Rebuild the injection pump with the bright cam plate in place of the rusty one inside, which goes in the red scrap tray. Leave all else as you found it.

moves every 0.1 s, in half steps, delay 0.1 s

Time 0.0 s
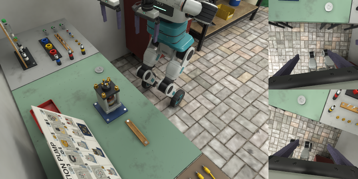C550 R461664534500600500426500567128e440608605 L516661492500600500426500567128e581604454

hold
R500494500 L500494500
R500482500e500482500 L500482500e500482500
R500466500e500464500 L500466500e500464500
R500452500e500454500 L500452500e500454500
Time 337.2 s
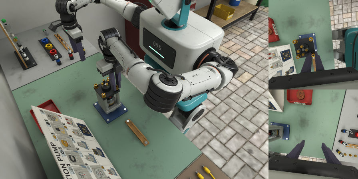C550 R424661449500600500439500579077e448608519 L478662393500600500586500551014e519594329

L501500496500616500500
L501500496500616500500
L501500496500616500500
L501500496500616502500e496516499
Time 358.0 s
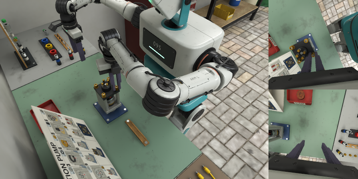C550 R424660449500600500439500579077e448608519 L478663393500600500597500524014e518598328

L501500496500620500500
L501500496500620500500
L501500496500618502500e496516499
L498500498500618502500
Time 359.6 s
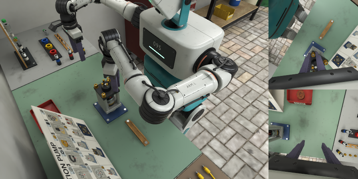C550 R424660449500600500439500579077e448608519 L478663392500600500481500402026e516607328

L500488500
L500466500
L500446500
L500432502e509444509
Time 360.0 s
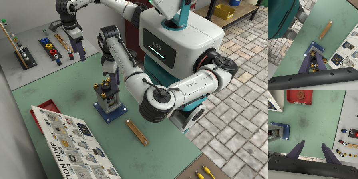C550 R424660449500600500439500579077e448608519 L478658392500600500482500402024e516605328

L500442502e513440508
L500470500e510464503
Le502492500
L500500500
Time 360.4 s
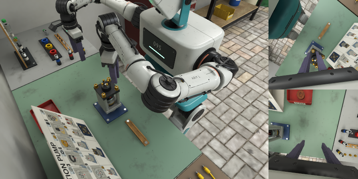C550 R424660449500600500439500579077e448608519 L478648392500600500482500402024e517595330

hold
hold
hold
L512498483500480500540
L527496465500456500540
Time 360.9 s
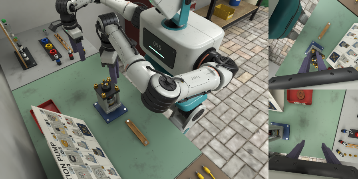C550 R424660449500600500439500579077e448608519 L478648392500600500482500402024e517595330

L543492445502434500540
L553490432502418500540e567482438
L558490427500410498540e576478439
L558490429500408498540e578482446
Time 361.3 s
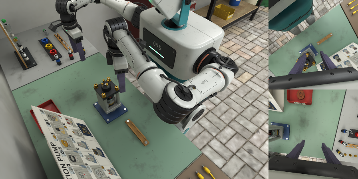C550 R424661449500600500439500579077e448608519 L487647381499600500527501404064e528593319

L558490429498410498540e581486450
L555490431498412498524e585488455
L548492442500428498500e573492467
L536494458500446498500
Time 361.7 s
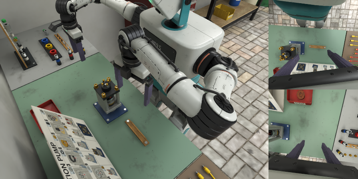C550 R424661449500600500439500579077e448608519 L500645366499600500582501442128e546590308

L517498478498470498500
L505500493
hold
hold
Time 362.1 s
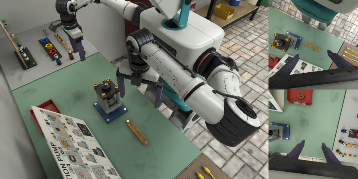C550 R424660449500600500439500579077e448608519 L504644360500600500594500465128e553590305

hold
hold
hold
hold
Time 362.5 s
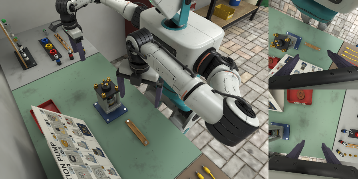C550 R424660449500600500439500579077e448608519 L504644360500600500594500465128e553590305

hold
hold
hold
hold
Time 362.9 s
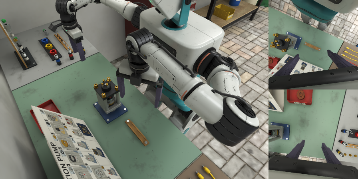C550 R424660449500600500439500579077e448608519 L504644360500600500594500465128e553590305

done
